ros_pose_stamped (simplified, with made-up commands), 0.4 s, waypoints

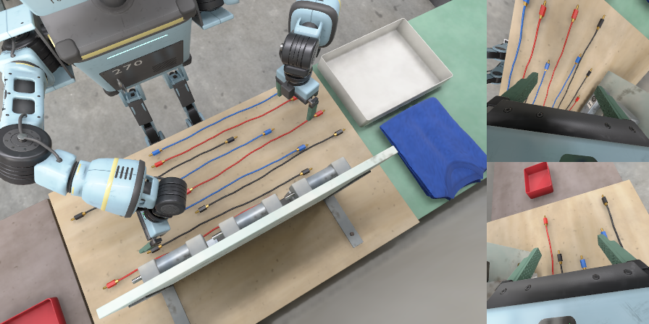R 552 -225 1002, -1 -67 -74, -100 2 -1, 109. L 447 335 1081, 16 7 -99, 96 23 17, 109. Base. Camera 744 -18 1853, -26 17 -95, 47 88 3
right_pose: {position: {x: 0.5520, y: -0.2249, z: 1.0021}, orientation: {x: 0.652, y: -0.669, z: 0.253, w: 0.253}}
right_gripper: {position: 0.1095}
left_pose: {position: {x: 0.4469, y: 0.3349, z: 1.0809}, orientation: {x: 0.617, y: 0.782, z: 0.076, w: 0.041}}
left_gripper: {position: 0.1095}
base: {forward: 0.0000, left: 0.0000, turn_left: 0.000}

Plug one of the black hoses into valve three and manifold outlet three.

right_pose: {position: {x: 0.5625, y: -0.2202, z: 0.9813}, orientation: {x: 0.652, y: -0.669, z: 0.252, w: 0.253}}
right_gripper: {position: 0.0485}
left_pose: {position: {x: 0.4795, y: 0.3295, z: 1.0442}, orientation: {x: 0.643, y: 0.756, z: 0.119, w: -0.019}}
left_gripper: {position: 0.0485}
base: {forward: -0.0001, left: -0.0002, turn_left: 0.000}
